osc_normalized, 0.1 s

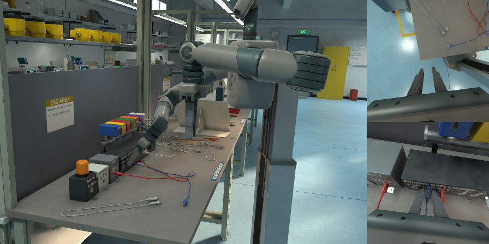R 595 -70 849, 55 -17 -82, -29 -96 0, 27. L 333 499 1148, 0 0 -100, -30 -95 0, 27. Base. Camera 392 1532 1405, -3 -98 -21, -100 3 4

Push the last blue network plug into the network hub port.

[-0.032, 0.010, 0.051, 0.000, 0.000, 0.000, 0.58, 0.002, -0.030, -0.038, 0.012, -0.003, 0.069, 0.58, 0.000, 0.000, 0.000]
